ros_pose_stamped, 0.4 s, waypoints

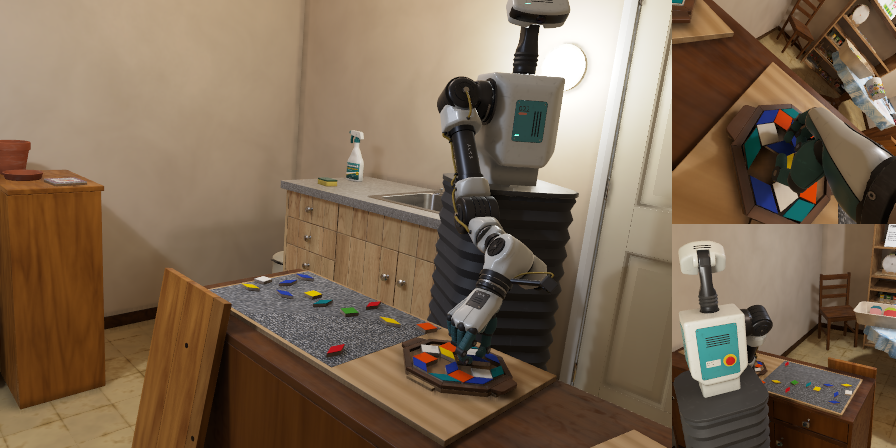R 557 -266 35, 0 0 -100, 60 -80 0, 10, tips 17 29 107, 18 63 108, 6 45 63, -10 42 56, -22 42 50. Base. Camera 1486 -641 496, -97 10 -21, 8 99 7
pose: {position: {x: 0.5567, y: -0.2663, z: 0.0346}, orientation: {x: -0.949, y: -0.315, z: 0.000, w: 0.002}}
gripper: {position: 0.0103}
thumb: {thumb_x: 0.0172, thumb_y: 0.0290, thumb_z: 0.1067}
index: {index_x: 0.0176, index_y: 0.0634, index_z: 0.1083}
middle: {middle_x: 0.0065, middle_y: 0.0450, middle_z: 0.0632}
ring: {ring_x: -0.0098, ring_y: 0.0423, ring_z: 0.0562}
little: {little_x: -0.0221, little_y: 0.0419, little_z: 0.0505}
base: {forward: 0.0000, left: 0.0000, turn_left: 0.000}

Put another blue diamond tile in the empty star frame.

pose: {position: {x: 0.5565, y: -0.2667, z: 0.0319}, orientation: {x: -0.945, y: -0.327, z: 0.000, w: -0.001}}
gripper: {position: 0.0000}
thumb: {thumb_x: 0.0172, thumb_y: 0.0343, thumb_z: 0.1040}
index: {index_x: 0.0187, index_y: 0.0564, index_z: 0.1046}
middle: {middle_x: 0.0065, middle_y: 0.0442, middle_z: 0.0638}
ring: {ring_x: -0.0099, ring_y: 0.0424, ring_z: 0.0561}
little: {little_x: -0.0218, little_y: 0.0420, little_z: 0.0503}
base: {forward: -0.0002, left: 0.0000, turn_left: 0.000}
